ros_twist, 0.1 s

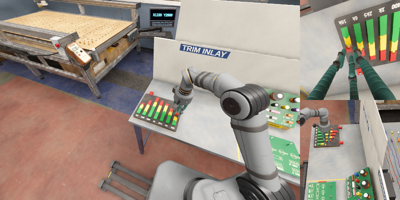R 466 172 51, 0 1 -100, -45 89 1, 27. Base. Camera 12 196 673, 60 23 -77, 35 -94 0

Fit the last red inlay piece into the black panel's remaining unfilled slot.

twist: {linear: {x: -0.001, y: 0.005, z: -0.011}, angular: {x: 0.00, y: 0.00, z: 0.00}}
gripper: {position: 0.024}
cmd_vel: {linear: {x: 0.000, y: 0.000}, angular: {z: 0.00}}
